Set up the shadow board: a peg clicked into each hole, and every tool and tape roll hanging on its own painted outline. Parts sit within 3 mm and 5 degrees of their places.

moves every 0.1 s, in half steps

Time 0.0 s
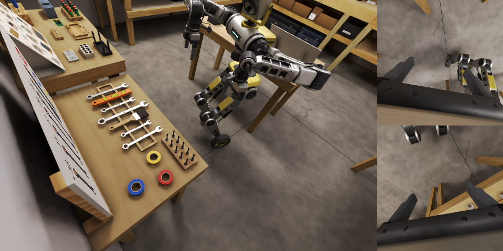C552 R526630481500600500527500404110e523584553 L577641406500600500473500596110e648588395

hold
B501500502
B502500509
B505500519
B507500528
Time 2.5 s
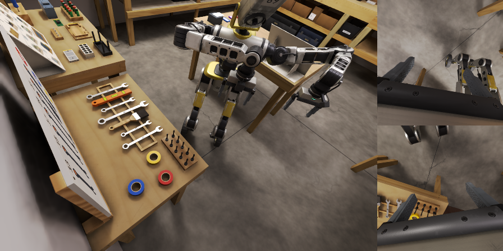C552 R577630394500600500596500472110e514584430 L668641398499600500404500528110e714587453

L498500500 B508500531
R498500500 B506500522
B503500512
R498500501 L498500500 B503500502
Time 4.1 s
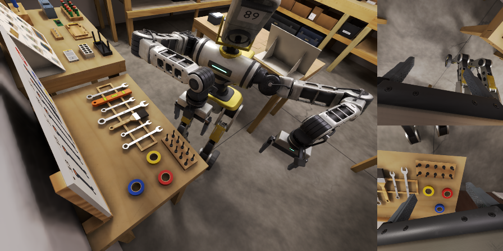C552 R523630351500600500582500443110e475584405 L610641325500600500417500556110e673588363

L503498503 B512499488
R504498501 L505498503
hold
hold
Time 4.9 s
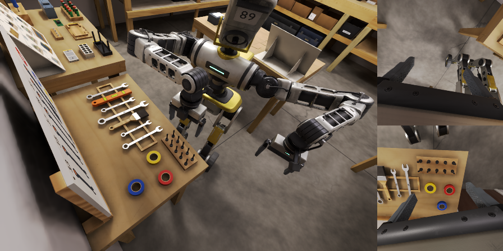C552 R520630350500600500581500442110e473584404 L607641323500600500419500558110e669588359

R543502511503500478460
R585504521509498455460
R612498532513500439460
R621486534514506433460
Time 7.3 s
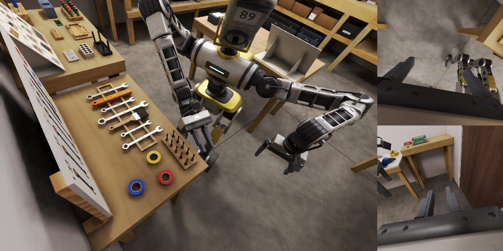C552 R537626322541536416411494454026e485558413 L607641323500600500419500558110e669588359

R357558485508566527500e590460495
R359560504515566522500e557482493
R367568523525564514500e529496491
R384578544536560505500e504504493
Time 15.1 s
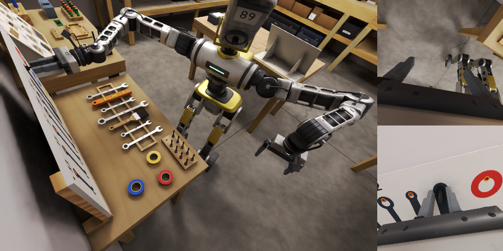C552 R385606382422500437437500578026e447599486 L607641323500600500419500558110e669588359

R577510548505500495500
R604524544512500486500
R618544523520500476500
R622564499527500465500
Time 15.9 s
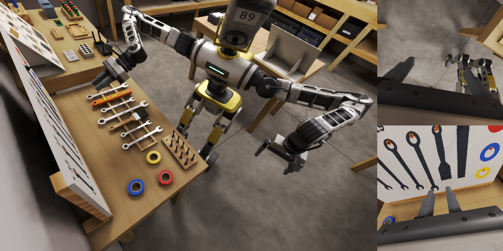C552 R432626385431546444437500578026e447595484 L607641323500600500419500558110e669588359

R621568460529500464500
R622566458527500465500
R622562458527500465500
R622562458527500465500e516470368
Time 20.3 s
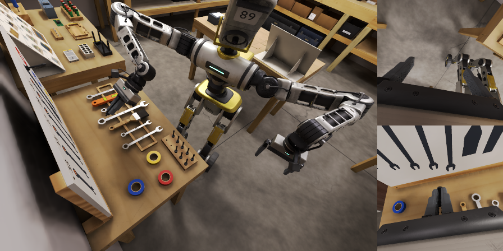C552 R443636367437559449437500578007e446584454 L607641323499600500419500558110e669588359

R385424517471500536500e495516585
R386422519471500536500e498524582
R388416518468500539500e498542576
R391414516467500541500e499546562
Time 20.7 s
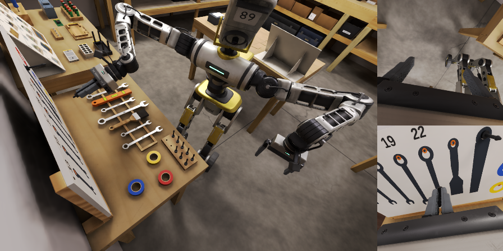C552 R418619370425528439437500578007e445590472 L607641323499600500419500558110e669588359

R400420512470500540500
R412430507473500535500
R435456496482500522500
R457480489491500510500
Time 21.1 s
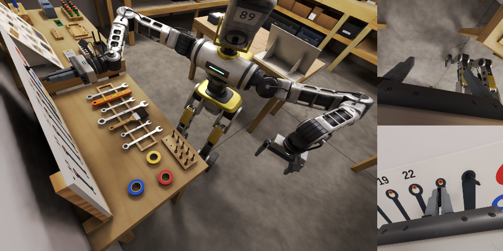C552 R401607371422502437437500578007e445596477 L607641323500600500419500558110e669588359

R480492489
R493498494
hold
hold
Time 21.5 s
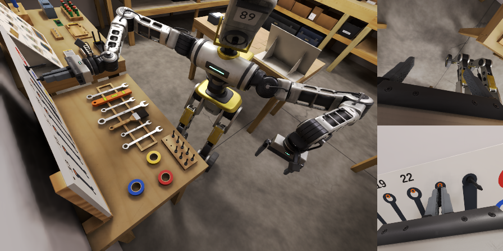C552 R400606370422501437437500578007e445595476 L607641323500600500419500558110e669588359

R493500494
R486500488
R481500485
R481500485
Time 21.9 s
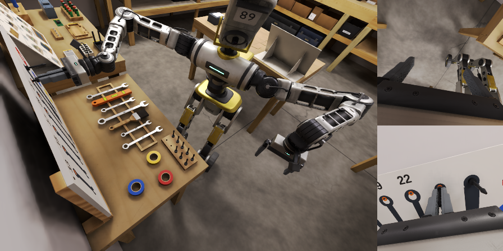C552 R397606367422501437437500578007e444595474 L607641323500600500419500558110e669588359

R478500482
R474500479
R476502482
R484502490
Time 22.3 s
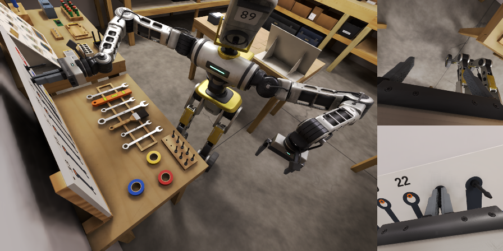C552 R395606366423501437437500577007e444595471 L607641323499600500419500558110e669588359

R493500496
R501500502
R503500503
R503500503500500500500
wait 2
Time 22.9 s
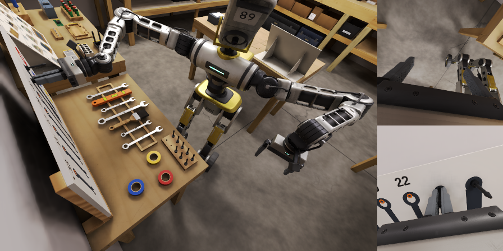C552 R395606366422500437437500578007e444595472 L607641323500600500419500558110e669588359

R503500503500500500519
hold
R501500502
hold
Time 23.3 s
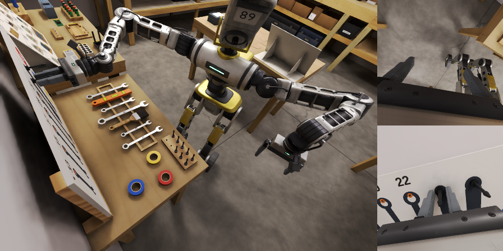C552 R395606366422500437437500578026e444595472 L607641323500600500419500558110e669588359

R512500509
R534500529
R563508544503500497500e509504546
R591524549509500490500
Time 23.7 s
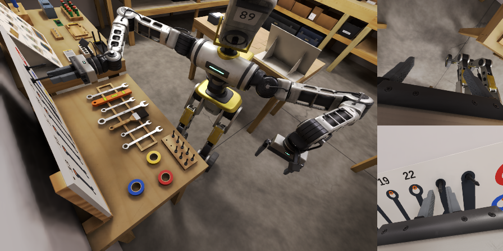C552 R405607373422503437437500578026e445596478 L607641323500600500419500558110e669588359

R608546539518500478500
R613574519527500465500
R615590502535500457500
R620592490538500456500e492458432
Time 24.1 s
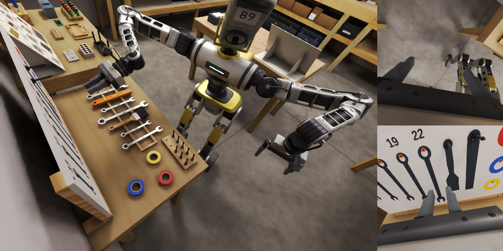C552 R429623377428535441437500577026e445595478 L607641323500600500419500558110e669588359

R623586487538500456500
R625578487535500457500
R629572486533500457500
R631568487533500459500
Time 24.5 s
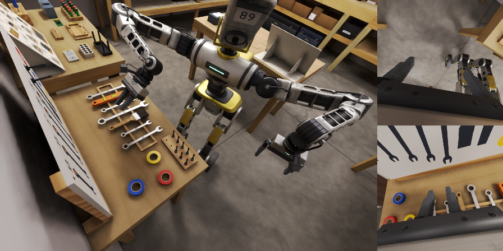C552 R456639374444569454437500578026e445586459 L607641323500600500419500558110e669588359

R632564489535500459500
R636562492535500457500e524490395
R637558497535500457500e526500401
R639556503536500455500e529514408
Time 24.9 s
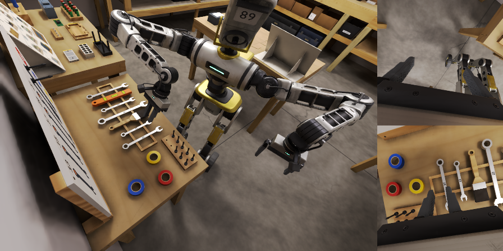C552 R485652373469592475437499578026e450584436 L607641323500600500419500558110e669588359

R638556509536500455500
R634556515534500455500
R610556515528500462500
R567556510518500476500
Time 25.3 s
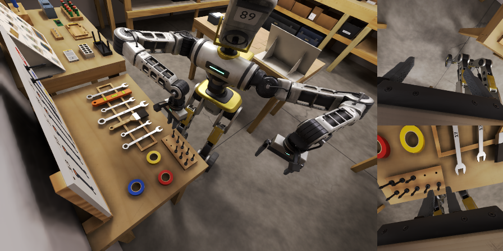C552 R511664375497600498437500578026e456592420 L607641323500600500419500558110e669588359

R532542504509500488500
R510520500
hold
hold
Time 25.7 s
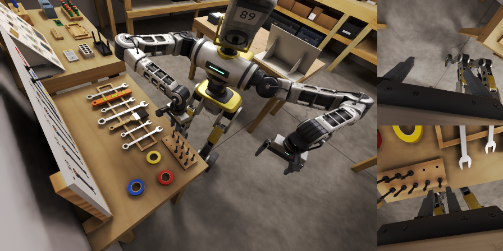C552 R513668376500600500437500578026e457597417 L607641323500600500419500558110e669588359

hold
hold
R498514500
R498530500
R500552500e504522491
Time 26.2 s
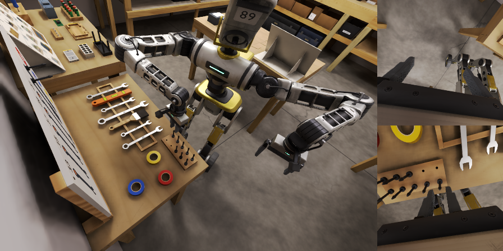C552 R513671376500600500437500578026e457598417 L607641323500600500419500558110e669588359

R500564500
R500558500
R500542500
R500524500
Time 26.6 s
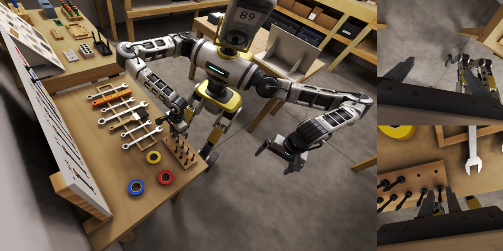C552 R513683376500600500437500578026e458604415 L607641323500600500419500558110e669588359

R500512500500500500474
R500504500
hold
hold
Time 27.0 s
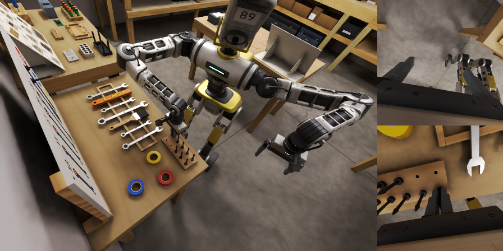C552 R513684376500600500437500578007e458605415 L607641323500600500419500558110e669588359

R500496500
R498478500
R490456498497500503500
R455438489486500517500
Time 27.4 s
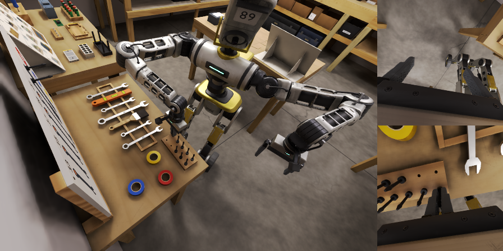C552 R512680375499600499437500578007e457603416 L607641323500600500419500558110e669588359

R419426478476500531500
R393422474470500540500e483432545
R382422471465500543500e480436557
R375422471465500543500
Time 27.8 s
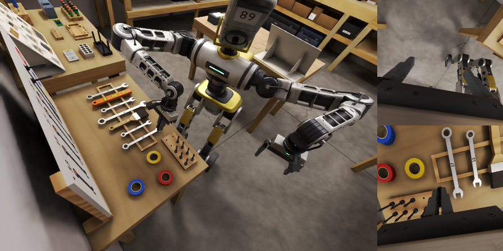C552 R491664370473594478437500578007e453589426 L607641323499600500419500558110e669588359

R374422475467500541500
R376422478470502540500
R379420481470500538500
R379418481470500538500
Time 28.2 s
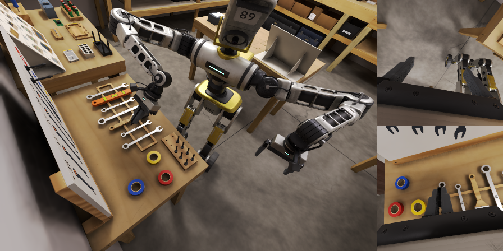C552 R465647365448575458437500578007e449584441 L607641323499600500419500558110e669588359

R379416482470500538500
R381414483468500539500e491498562
R384412484467500541500
R388408485465500543500
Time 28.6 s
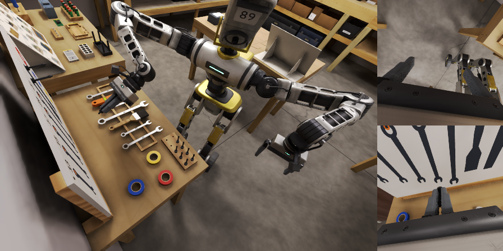C552 R439628361431545444437500577007e446583454 L607641323499600500419500558110e669588359

R390406485464500545500
R399410485465500543500
R411422484468500539500
R434450482479500526500
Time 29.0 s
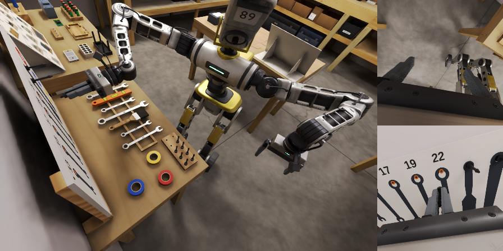C552 R417610358423507437437500578007e445588461 L607641323499600500419500558110e669588359

R457476481491500512500e500498490
R481490487497500505500
R493496494
hold
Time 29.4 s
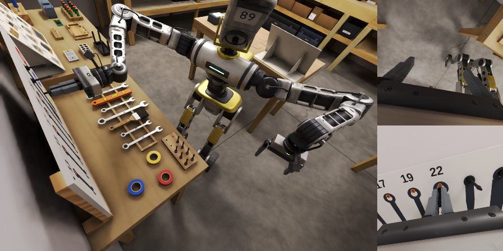C552 R411606355422500437437500578007e445588459 L607641323500600500419500558110e669588359

hold
hold
hold
R493500494
R487498486
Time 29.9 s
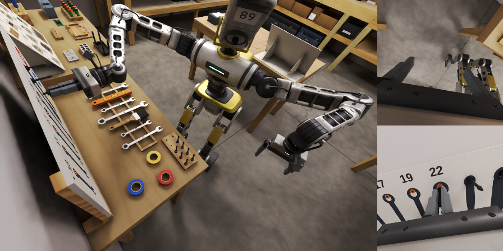C552 R410606355422500437437500578007e445588459 L607641323500600500419500558110e669588359

R482498483
R480500483
R478500482
R474500479
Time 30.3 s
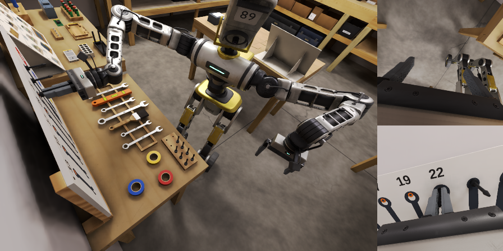C552 R407606352422500437437500578007e445588456 L607641323499600500419500558110e669588359

R476500482
hold
R493500496
R501500502
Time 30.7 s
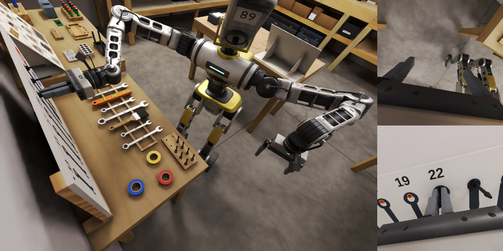C552 R407606351422500437437500578007e445588455 L607641323499600500419500558110e669588359

R503500503
hold
hold
R502500500500500500519
hold
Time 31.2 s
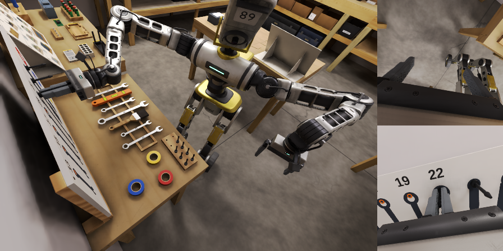C552 R407606351422500437437500578008e445588456 L607641323500600500419500558110e669588359

hold
hold
R503500503
R522500518
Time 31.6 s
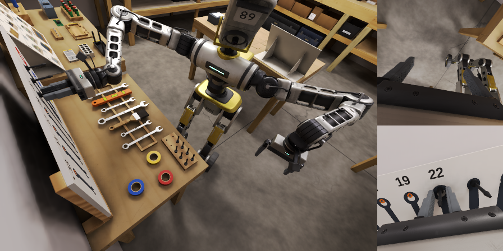C552 R407606352422500437437500578026e445588456 L607641323500600500419500558110e669588359

R547502534500500498500
R577510548504500493500e502492533
R599526549512500486500e504484524
R609552533523500473500
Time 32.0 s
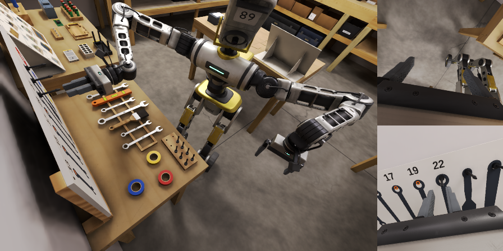C552 R422609361423506437437500578026e445587462 L607641323500600500419500558110e669588359

R613574511532500461500
R616582496535500457500
R620584490535500457500
R619582486535500457500
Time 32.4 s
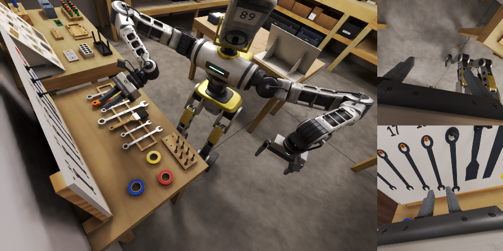C552 R447625361430543443437500578026e447582451 L607641323500600500419500558110e669588359

R619580484533500459500e525488407
R620578482532500461500e529496406
R620576480532500461500e533508407
R622574481533500459500e534520412
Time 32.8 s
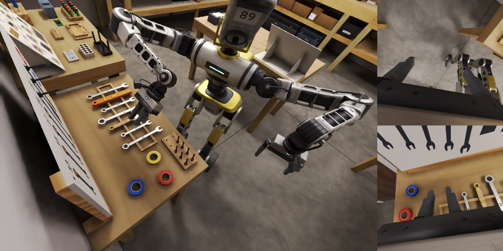C552 R472642358447573457437500578026e453582431 L607641323500600500419500558110e669588359

R624572483533500457500e537528416
R623570485536500455500
R623566487536500455500
R617562492536500455500
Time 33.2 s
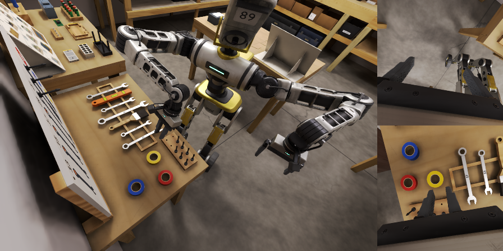C552 R499657354474594480437500578026e461589413 L607641323500600500419500558110e669588359

R608556496533500457500
R581548499525500465500
R550540498516498477500
R523522499
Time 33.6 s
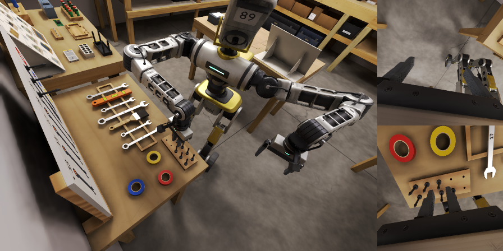C552 R517667354499600499437500578026e467601405 L607641323500600500419500558110e669588359

R508508500502500499500
R500500500
hold
hold
hold
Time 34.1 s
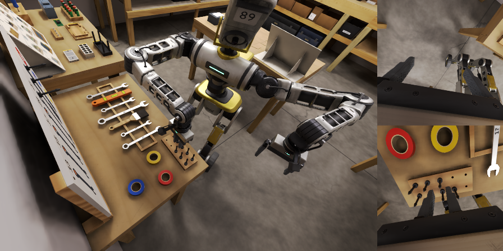C552 R518668354500600500437500578026e468602404 L607641323500600500419500558110e669588359

R500514500
R500530500
R500552500e500524498
R500564500e502528499
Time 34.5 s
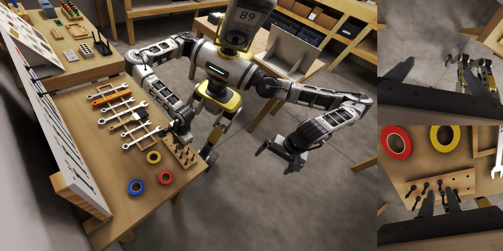C552 R518674354500600500437500578026e468605404 L607641323500600500419500558110e669588359

R500558500e502526499
R498542500e502522499
R500524500498500500500e500512500
R500512500498500500474
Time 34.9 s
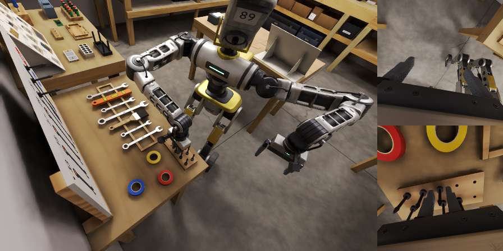C552 R518684354500600500437500578026e469609403 L607641323500600500419500558110e669588359

hold
hold
hold
R500496500
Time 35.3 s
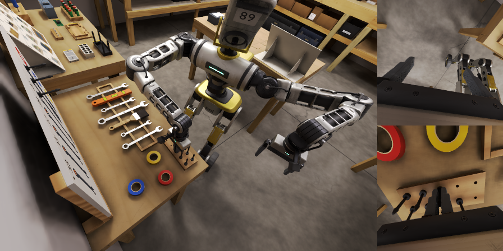C552 R518684354500600499437500578007e469609403 L607641323500600500419500558110e669588359

R500480500
R492458498498500501500
R461440492488500516500
R425428486478500530500
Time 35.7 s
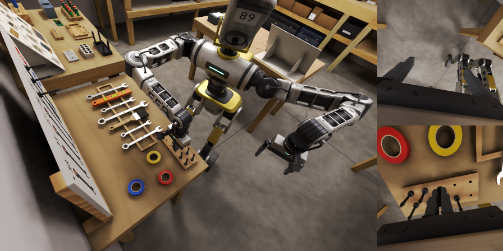C552 R514677353495600496437501578007e467604405 L607641323500600500419500558110e669588359

R400424479470500538500
R388424479467500543500e474432539
R384424480467500543500e474434545
R383420483467500541500
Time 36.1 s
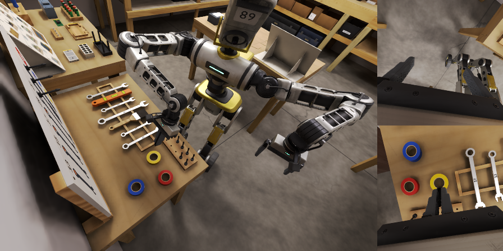C552 R491660349467590473437500577007e461590413 L607641323499600500419500558110e669588359

R384420486467500541500
R384418488468500539500
R385416490468500539500
R387414491470500540500
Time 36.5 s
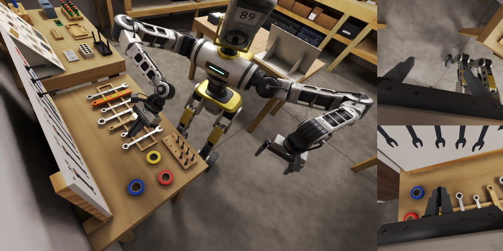C552 R466642346444568453437501577007e455583426 L607641323499600500419500558110e669588359

R389412491468502539500
R390408494467502541500
R394406495465500543500e484490550
R401406494464500545500
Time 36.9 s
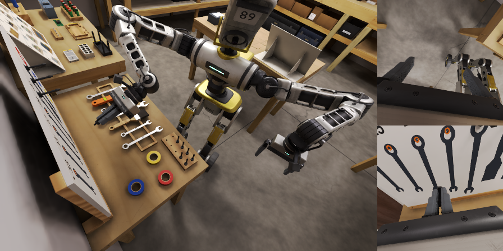C552 R443623344427535441437500578007e451580437 L607641323499600500419500558110e669588359

R411412493467500543500
R422424491470500538500
R439450487480500524500
R459476484491500512500
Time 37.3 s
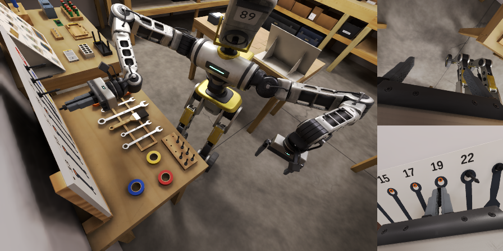C552 R426607342422503437437500578007e449582442 L607641323500600500419500558110e669588359

R480492489497500505500
R495498495
hold
hold
hold
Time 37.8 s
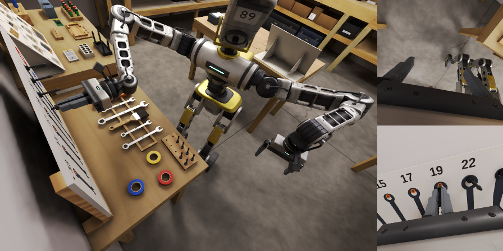C552 R423606341422500437437500578007e449582441 L607641323500600500419500558110e669588359

R495500495
R486500488
R481500485
R481500485
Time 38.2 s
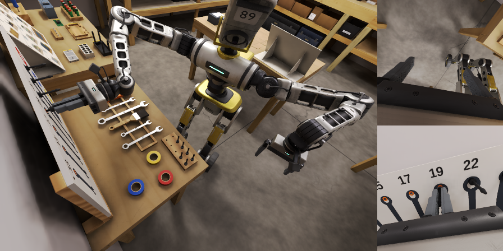C552 R420606338422500437437500578007e449583440 L607641323500600500419500558110e669588359

R478500482
R474500479
R478500482
hold
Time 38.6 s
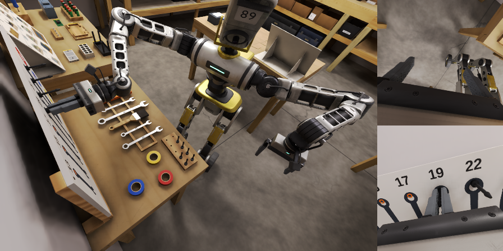C552 R419606337422500437437500578007e449584439 L607640323499600500419500558110e669588359

R493500496e504490501
R501500502e503490505
R503500503
hold
hold
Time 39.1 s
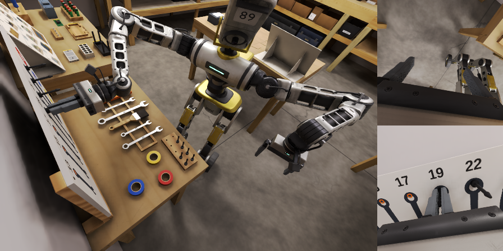C552 R419606337422500437437500578007e449583439 L607641323500600500419500558110e669588359

R503500503500500500519
hold
hold
hold
